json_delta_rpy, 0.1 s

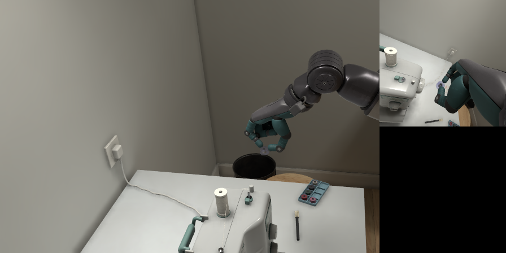R 496 -375 356, 14 3 -99, 45 -89 4, 0, tips 18 33 105, 18 60 105, 7 32 70, -8 29 64, -17 31 56. Camera 940 294 897, -32 -81 -49, -88 44 -14

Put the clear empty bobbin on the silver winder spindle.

{"arm": {"position": {"x": 15.2, "y": 11.2, "z": -1.8}, "rotation": {"roll": 0.0, "pitch": -0.2, "yaw": -2.7}}}
